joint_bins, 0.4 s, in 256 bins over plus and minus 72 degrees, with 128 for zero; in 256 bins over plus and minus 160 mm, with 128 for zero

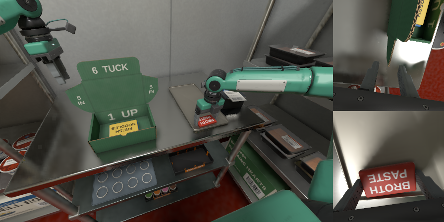R joints 116 63 -122 114 97 -77 44, 520 -349 17, 1 0 -100, 5 -100 0, 95. L joints 111 30 -90 71 110 -106 -47, 666 187 248, -8 -6 -99, -100 2 8, 36. Torso joints 566. Base. Head -18 40. Camera 136 -27 466, 73 -24 -65, -31 -95 0

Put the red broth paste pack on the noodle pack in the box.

136 120 134 127 139 120 134 215 128 128 128 128 128 128 128 83 129 128 128 128 128 128
